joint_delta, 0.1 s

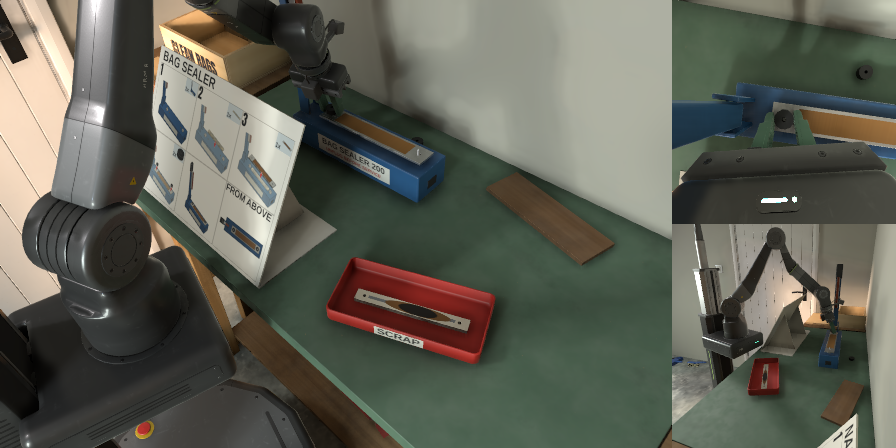R joints -36 44 87 -4 29 9, 570 286 101, 29 17 -94, 51 -86 0, 27. Torso joints 482. Base. Camera 144 -604 736, 29 64 -71, 87 -48 -7

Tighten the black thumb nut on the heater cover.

R499500502492497523510
